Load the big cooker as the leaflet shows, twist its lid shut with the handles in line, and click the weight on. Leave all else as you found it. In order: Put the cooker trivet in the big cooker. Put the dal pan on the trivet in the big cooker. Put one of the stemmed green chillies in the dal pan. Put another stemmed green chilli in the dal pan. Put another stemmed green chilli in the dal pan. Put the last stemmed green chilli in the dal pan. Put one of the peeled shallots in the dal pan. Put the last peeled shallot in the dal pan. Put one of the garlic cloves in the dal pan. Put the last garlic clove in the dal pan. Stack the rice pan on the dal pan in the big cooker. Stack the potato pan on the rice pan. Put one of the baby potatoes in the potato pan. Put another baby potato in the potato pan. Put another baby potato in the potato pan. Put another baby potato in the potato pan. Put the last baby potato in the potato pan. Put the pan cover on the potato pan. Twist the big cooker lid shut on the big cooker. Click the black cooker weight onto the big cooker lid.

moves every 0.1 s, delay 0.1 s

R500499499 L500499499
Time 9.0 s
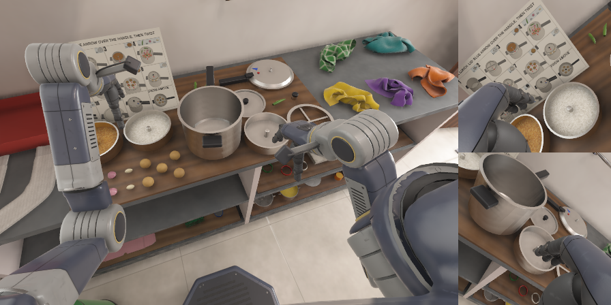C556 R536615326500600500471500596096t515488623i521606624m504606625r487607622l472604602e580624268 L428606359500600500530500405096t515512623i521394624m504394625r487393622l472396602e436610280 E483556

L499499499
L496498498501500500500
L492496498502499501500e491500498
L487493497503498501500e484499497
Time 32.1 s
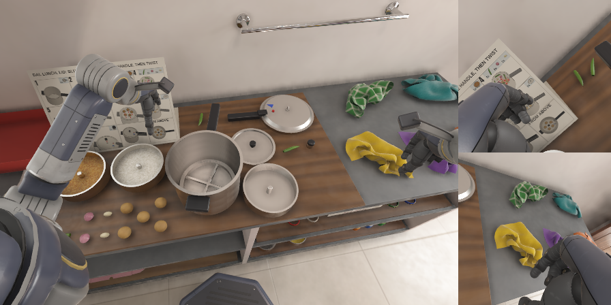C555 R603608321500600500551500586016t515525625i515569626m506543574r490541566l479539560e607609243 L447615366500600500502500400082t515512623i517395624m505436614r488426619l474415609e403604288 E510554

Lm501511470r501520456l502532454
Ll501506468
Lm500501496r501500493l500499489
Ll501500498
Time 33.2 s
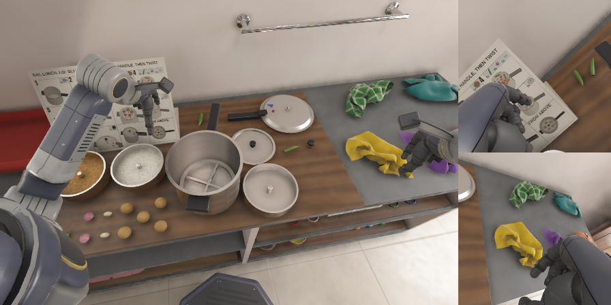C555 R603608321500600500551500586016t515525625i515569626m506543574r490541566l479539560e607609243 L446615365500600500503500400071t515512623i515395624m506457574r490460566l479461560e403604288 E510554

L465515488500490500500t500489501i500516501
L459517487500489500500t500489500i500511500
L455519486499488500500t500491500i500511500e498512468
L454519485499488500500t500490500i500512500e499511469
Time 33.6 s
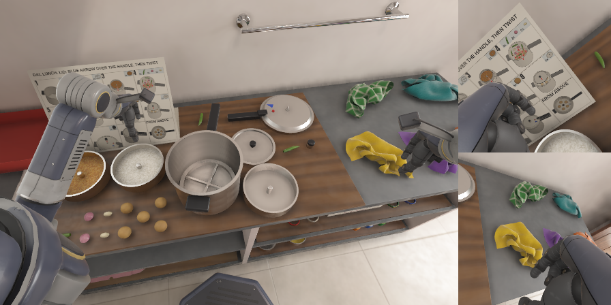C555 R603608321500600500551500586016t515525625i515569626m506543574r490541566l479539560e607609243 L430622361500600499518499402048t515498625i515414626m506457574r490460566l479461560e403609277 E510554

L454519485500487500500t500489500i500511500e502512470
L455520485500487500500t500491500i500512500e505511473
L455519485499488500500t500491500i500506500
L454519485499488500500t500491500i500506500
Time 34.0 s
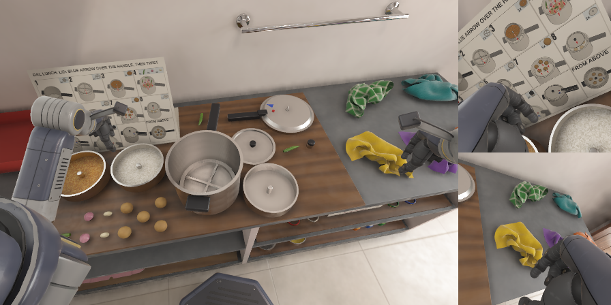C555 R603608321500600500551500586016t515525625i515569626m506543574r490541566l479539560e607609243 L410630355501600499536499407029t515486625i515429626m506457574r490460566l479461560e403614264 E510554

L454519485500487500500t500490500
L455519485500487501500t500498499i500506499e506505484
L456519485500488501500t501483496i502519495m500500498r500500498l500500498e503502487
L458518486500489500500t500497499i500503499m500499500r499500500l500500499
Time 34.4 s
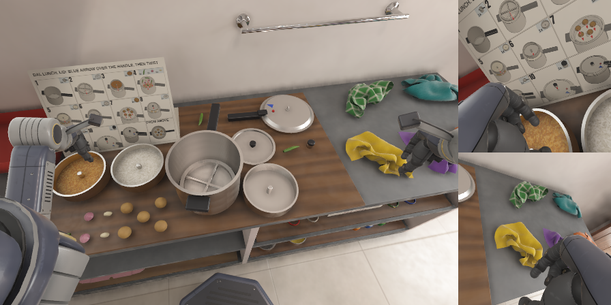C555 R603608321500600500551500586016t515525625i515569626m506543574r490541566l479539560e607609243 L391639349501600498553498415018t515478624i515434625m506457574r490460566l479461560e406618256 E510554

L465515488500490500500t501483496i502512496m500500498r500500498l500500498
L473511491499492500500t499504502i498489503m500500501r500500501l500500501
L485506495e504503501
L495501497e504503502
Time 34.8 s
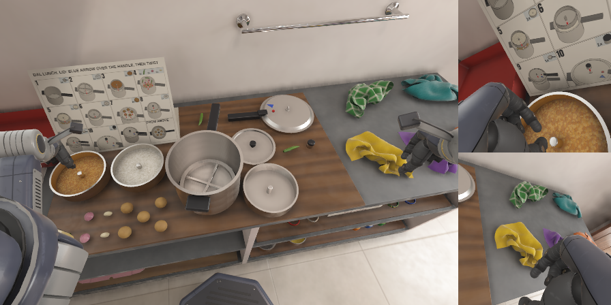C555 R603608322500600500551500586016t515525625i515569626m506543574r490541566l479539560e608609243 L377645344502600497564497423005t516468623i516440624m506457573r490460565l479461559e408618252 E510554

Le502501500
Lt500501500i500499500
L500500499501499500500
L500507499e508506502
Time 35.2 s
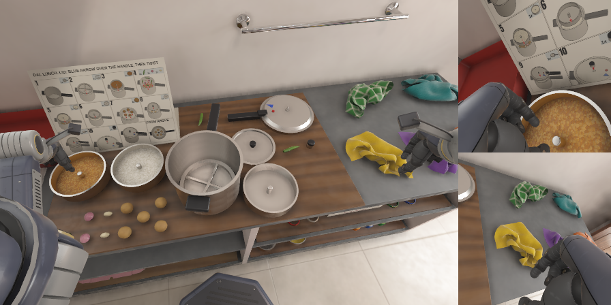C555 R603608322500600500551500586016t515525625i515569626m506543574r490541566l479539560e607609243 L376646344502600498564497423014t515474625i515433626m506457574r490460566l478461560e409619253 E510554

L501514499e516511503
L501521499e521513503
L500524499500500501500e521511503
L500521499e516508501
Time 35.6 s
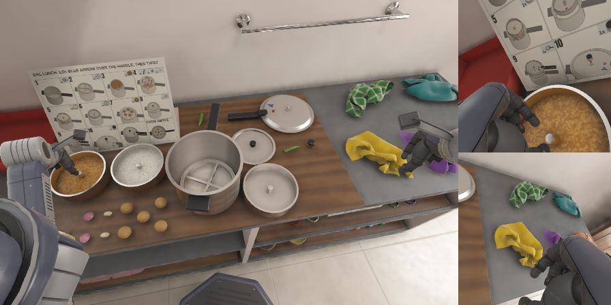C555 R603608322500600500551500586016t515525625i515569626m506543574r490541566l479539560e608609243 L376652344502600498564497424014t515474624i515433626m506457574r490460566l478461560e415623253 E510554

L500517499
L500512499
L501509499
L500504499
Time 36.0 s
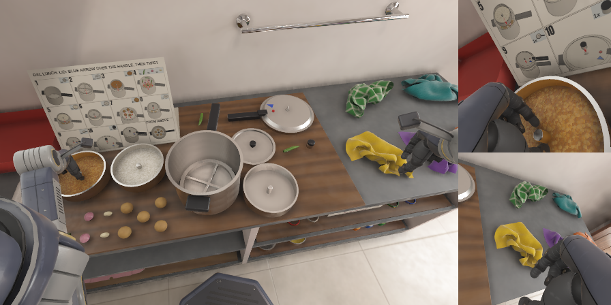C555 R603608321500600500551500586016t515525625i515569626m506543574r490541566l479539560e607609243 L376660344501600498564498423014t515474624i515433626m506457574r490460566l478461560e420625253 E510554

hold
hold
Lt500494500i500506500
hold
L500500499i500507500
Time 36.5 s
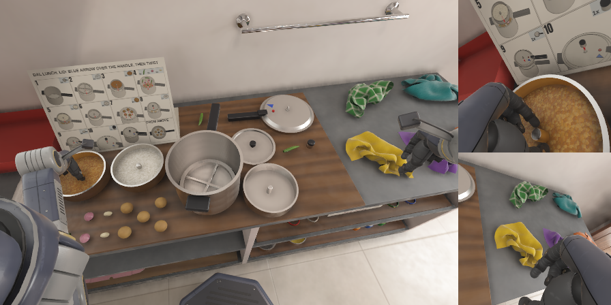C555 R603608322500600500551500586016t515525625i515569626m506543574r490541566l479539560e607609243 L376660344501600498564498424010t515471625i515436626m506457574r490460566l478461560e420626253 E510554

Lt500495500i501507500
Lt500501500i501507500
Lt500495499i501507498
Lt502483494i503517493m500500498r500500498l500500498
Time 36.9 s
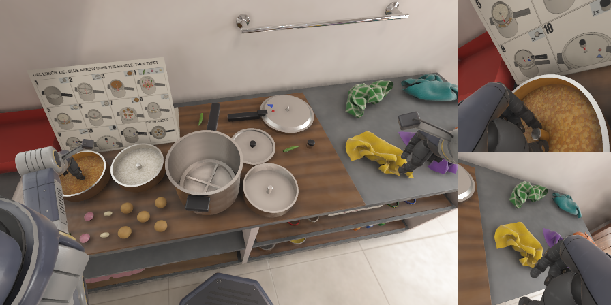C555 R603608322500600500551500586016t515525625i515569626m506543574r490541566l479539560e607609243 L376660344501600498564498424005t515469625i516441627m506457574r490460566l478461560e420626253 E510554

Lt503471488i505526486m500500497r500500497l501500497
L500495499t504468486i506529485m500500497
L500487499t504468486m500500497r500500497l501499497
L500476499m500500497r500500497
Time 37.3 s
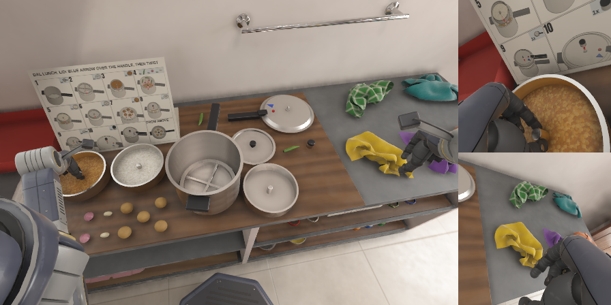C555 R603608321500600500551500586016t515525625i515569626m506543574r490541566l479539560e608609243 L377660344502600498564497424002t515467624i516443625m506457571r490460563l479461557e420626253 E510554

L500466499m500500497l501500498
L501462499i506530485m500500497r500500497l500500498
L501466499e483491504
L501477499t504470487m500500497r500499497l500500498
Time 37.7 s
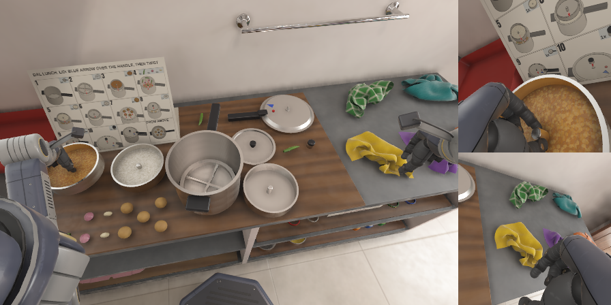C555 R603608321500600500551500586016t515525625i515569626m506543574r490541566l479539560e608609243 L377647344501600498564498424002t515467624i516442626m506456568r490460560l479460554e416624255 E510554

L500489499
L500496499m500500497r500499498l500499498
hold
hold
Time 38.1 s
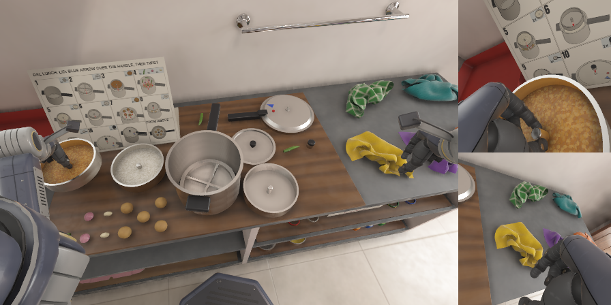C555 R603608321500600500551500586016t515525625i515569626m506543574r490541566l479539560e608609243 L377643344501600498564498424002t515467624i516443626m506456565r490459557l479460552e413622255 E510554

L509493498500503500500m500499498r499499499l500499499
L518487498500506500500
L526483498500508500500
L531480497501509500500
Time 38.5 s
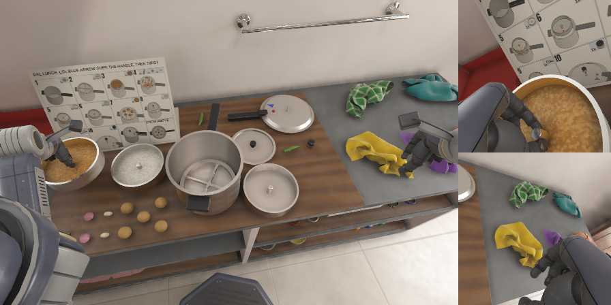C555 R604608321500600500551500586016t515525625i515569626m506543574r490541566l479539560e608609243 L382640343501600498560498420003t515467624i516443626m506455563r490458556l478458551e414622255 E510554

L537477496501511500500e501500499
L541474496500513500500e497498501
L544473496500514500500e495497505
L546473497500515500500e493496508
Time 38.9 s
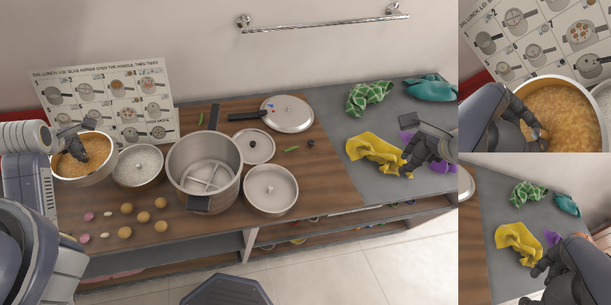C555 R603608321500600500551500586016t515525625i515569626m506543574r490541566l479539560e608609243 L398631342500600499545499411003t515467624i516443626m506455563r490458556l478458551e415623255 E510554

L546474497500515500500e492495511
L547476496500515499500e491494513
L549478496500515499500e491494515
L549480496500515500500e492494519
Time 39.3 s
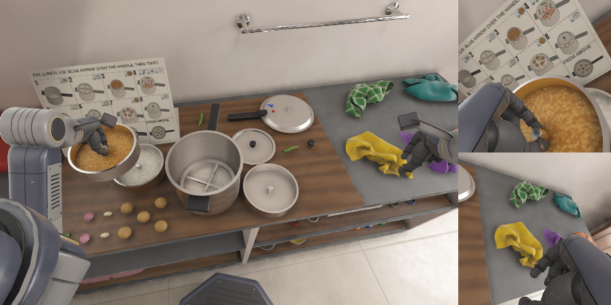C555 R603608321500600500551500586016t515525625i515569626m506543574r490541566l479539560e607609243 L418621341500600499524499403003t515467624i516443626m506455563r490458556l478458551e412621259 E510554

L550484496500516500500e493494520
L550487496500516499500e495493521
L551489496500516499500e498493523
L552491496500517500500e499494526
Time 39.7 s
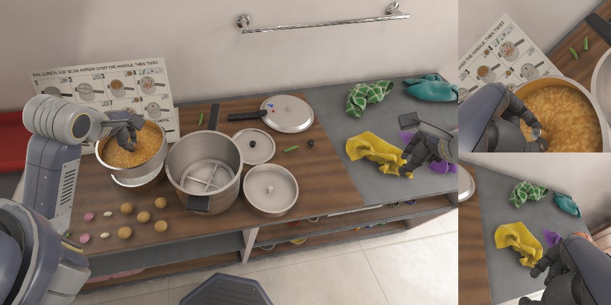C555 R603608321500600500551500586016t515525625i515569626m506543574r490541566l479539560e607609243 L440615340500600499500499400003t515467624i516443626m506455563r490458556l478458551e410618267 E510554

L552495496500517500500e503496526
L551497496500516499500e506495525
L549498496500515499500e507495524
L546499496501515499500e508495524
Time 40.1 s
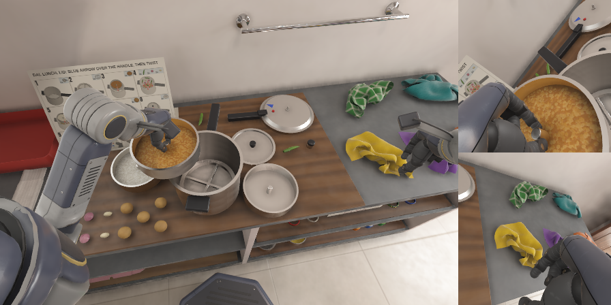C555 R603608321500600500551500586016t515525625i515569626m506543574r490541566l479539560e607610243 L462613339500600499475499403003t515467624i516443626m506455563r490458556l478458551e411616278 E510554

L541499497501513499500e508495522
L534499497500511500500e508495520
L526499497500509500500e507495515
L519498498500506499500e505497511
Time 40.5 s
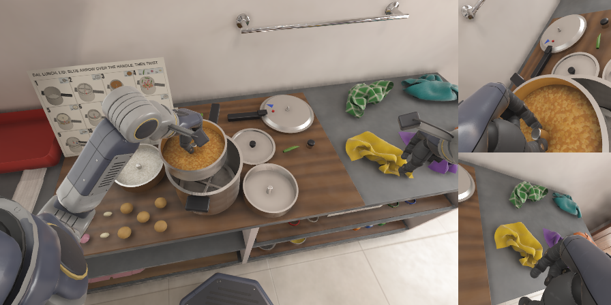C555 R603608321500600500551500586016t515525625i515569626m506543574r490541566l479539560e607609243 L479614338499600500458499409003t515467624i516443626m506455563r490458556l478458551e415614287 E510554

L510498498500503499500e503498506
Lt505469487r500499499e501500502
hold
L499498499
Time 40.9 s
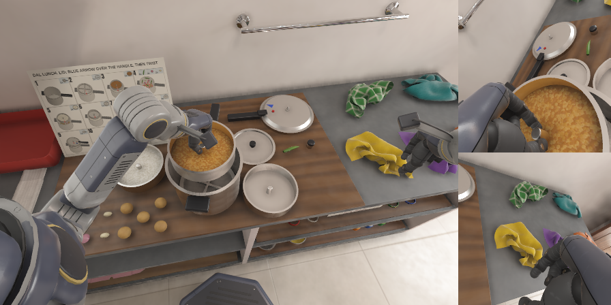C555 R603609321500600500551500586016t515525625i515569626m506543574r490541566l479539560e607610243 L483614337500600500454500411003t515467624i516442626m506455563r490458556l478458551e416613290 E510554

L500499499
L499507499
L498517498
L499527498
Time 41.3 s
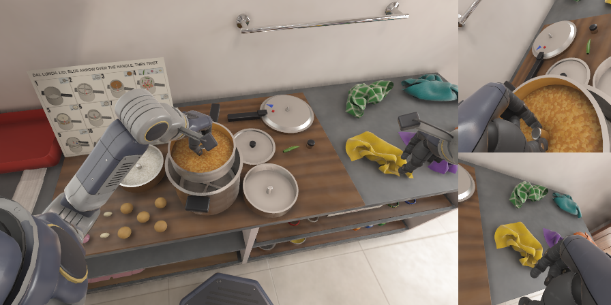C555 R603609321500600500551500586016t515525625i515569626m506543574r490541566l479539560e607610243 L483617337500600499454500411003t515466624i516442626m506455563r490457556l478458551e417614288 E510554

L499534498e504518467
L499539499e506518463
L499541499e509517462
L500541499e511515463
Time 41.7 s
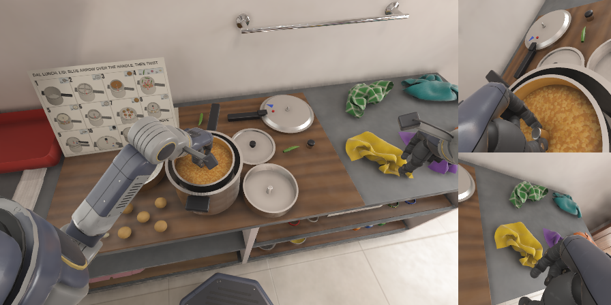C555 R603608321500600500551500586016t515525625i515569626m506543574r490541566l479539560e607609243 L483633337500600499454500411003t515466624i516442626m506455563r490457556l478458551e419622274 E510554

L500539499e511511467
L500533498e507507475
L499526498
L499518499
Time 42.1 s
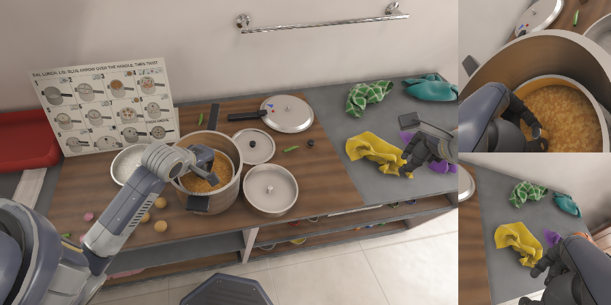C555 R603608321500600500551500586016t515525625i515569626m506543574r490541566l479539560e607609243 L483649337500600500454500411003t515466624i516442626m506455563r490457556l478458551e423627260 E510554

L499512499
L499509498
L499508498t503477491i504523490
L499504499t501492498i501508498
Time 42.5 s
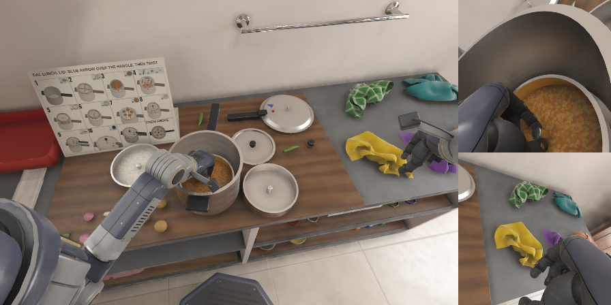C555 R603608321500600500551500586016t515525625i515569626m506543574r490541566l479539560e607609243 L483656337500600500454500411003t515466624i516442626m506455563r490457556l478458551e423627257 E510554

Lt500501500i500499500
Lt500502500i499498500
Lt500503500i499497500
Lt500504499i499497499
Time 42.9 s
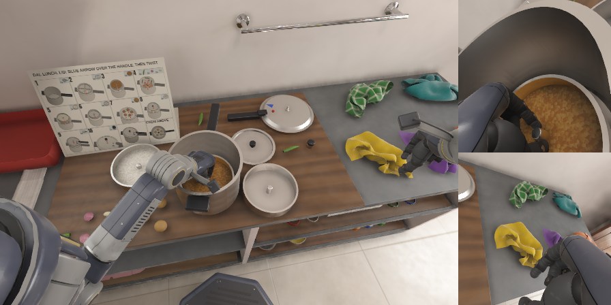C555 R603608321500600500551500586016t515525625i515569626m506543574r490541566l479539560e607609243 L483656337500600500454500411006t515469625i516440626m506455563r490457556l478458551e422627257 E510554

Lt500507500i499492499m500501505r500501504l500501504
Lt500504500i500494499m500501504r500501503l500501503
Lm500501508r500502507l501502506
Li500499500m500500505r500501504l501501503
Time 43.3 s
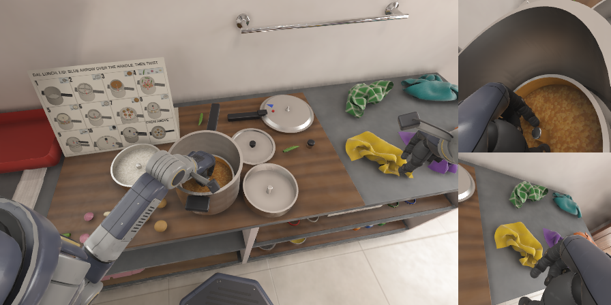C555 R603608321500600500551500586016t515525625i515569626m506543574r490541566l479539560e607609243 L483656337500600500454500411015t515474624i515433625m507456567r490458559l478459554e422627257 E510554

Ll500500503
Lm500500502r500500502l500500502
Lm500500502r500500502
Lm500500502r500500502
Lm500500502r500500502l501500501
L500498499m500500502
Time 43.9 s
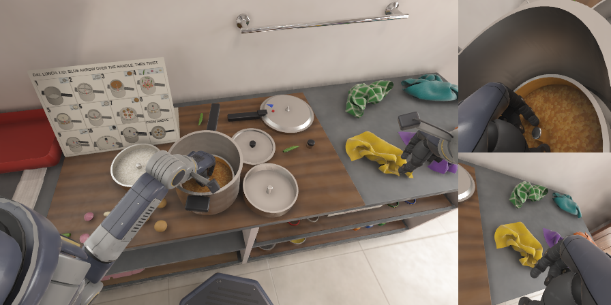C555 R603608321500600500551500586016t515525625i515569626m506543574r490541566l479539560e607609243 L483656337500600500454500411015t515474624i515432625m507457573r490459564l478461558e422627257 E510554

L500490499
L499479499l500500501
L497468499
L493460501
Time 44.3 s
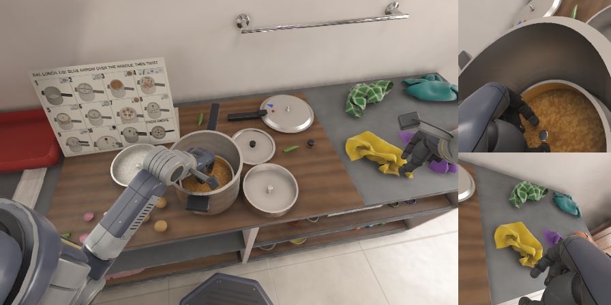C555 R603608321500600500551500586016t515525625i515569626m506543574r490541566l479539560e607609243 L483650337500600500454500411015t515474624i515432625m507457574r490459565l479461559e423627258 E510554

L484457504
L475458507
L469460509500499500500
L467461509
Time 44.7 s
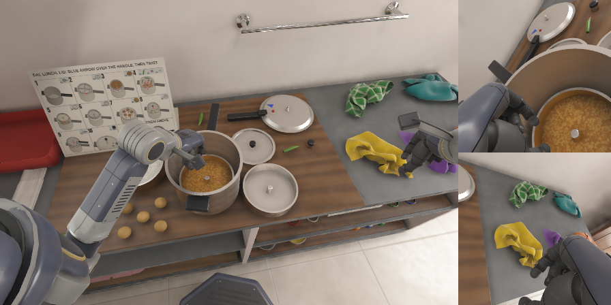C555 R603608321500600500551500586016t515525625i515569626m506543574r490541566l479539560e607609243 L475632340500600500454500411015t515474624i515432625m507457574r490459566l478461560e419624268 E510554

L466461509500499500500e474477521
L466461509e473475520
L466461509500499500500
L466461509
